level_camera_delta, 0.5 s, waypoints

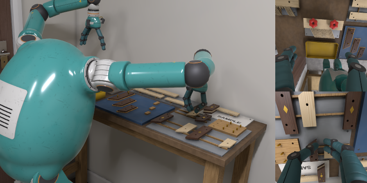R 279 584 1428, -5 100 1, -78 -5 63, 12, tips 0 -15 145, 12 14 146, -12 14 147. L -209 403 1790, 0 100 0, 79 0 -61, 126, tips 0 75 145, 12 -74 147, -12 -74 147. Base. Camera 640, 2 34 94, 100 -5 0

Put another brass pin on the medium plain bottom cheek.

R613505428501500501499t500500500i500500500m500500500 L500500500 B500500500
